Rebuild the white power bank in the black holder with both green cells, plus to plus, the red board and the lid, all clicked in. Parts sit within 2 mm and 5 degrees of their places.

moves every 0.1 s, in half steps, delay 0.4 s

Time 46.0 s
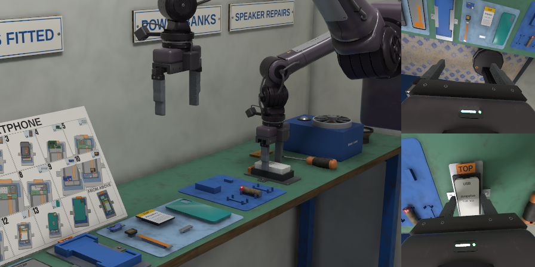C515 R557652715500600500565500576058e621549729 L489580586501600500557500582110e542495533

hold
hold
R504500501
hold
R503500500
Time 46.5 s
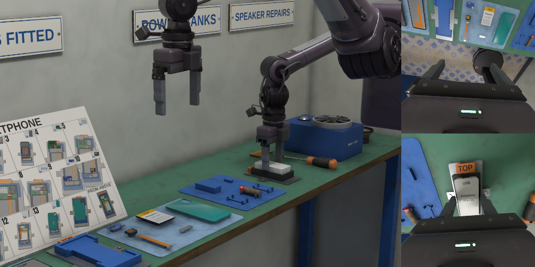C515 R557652715500600500565500576058e621549729 L489580586501600500557500582110e542495533

hold
R501496498
R503478500
R503458500500500500540
R507436493500500500540
R510422485500500500540e517458504
R516420477500500500540e518450503
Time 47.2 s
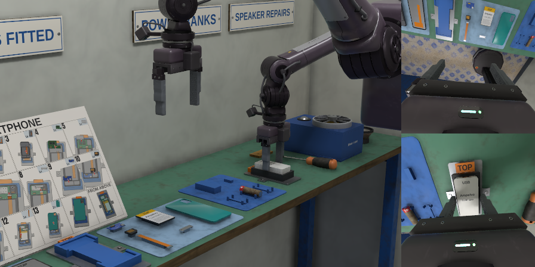C515 R557652715500600500565500576058e621549729 L489580586501600500557500582110e542495533

R522428469500500500535e511450498
R524452466e507464497
R524480466e504478498
R517494476e500484497
R510498485e493490495
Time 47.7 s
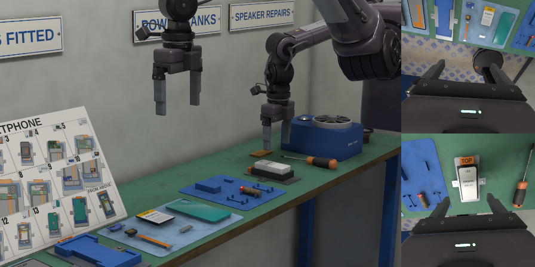C515 R560633711499600500565500576096e626540730 L489580586501600500557500582110e542496533

R507500493e495494497
hold
hold
hold
hold
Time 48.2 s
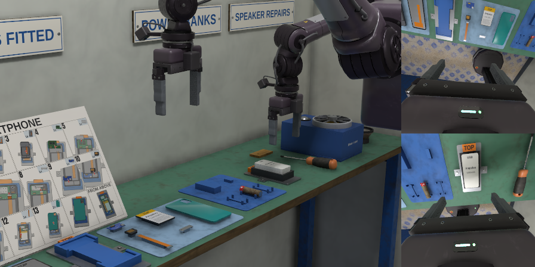C515 R564629705500600500565500576110e628532730 L489580586501600500557500582110e542495533

hold
hold
hold
hold
hold
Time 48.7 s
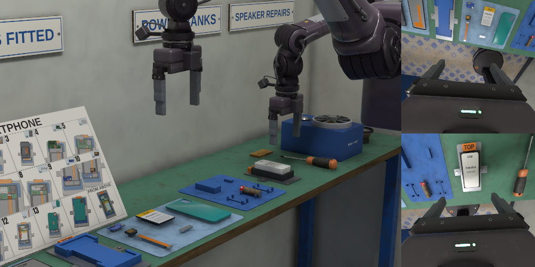C515 R564629705500600500565500576110e628532730 L489580586501600500557500582110e542495533

hold
hold
hold
hold
hold
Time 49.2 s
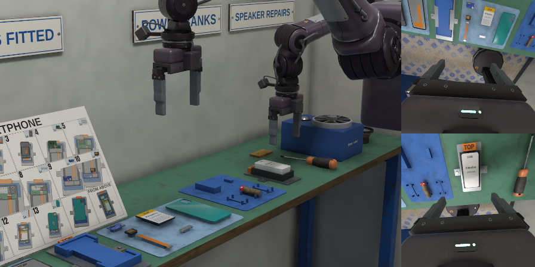C515 R564629705500600500565500576110e628532730 L489580586501600500557500582110e542495533

done
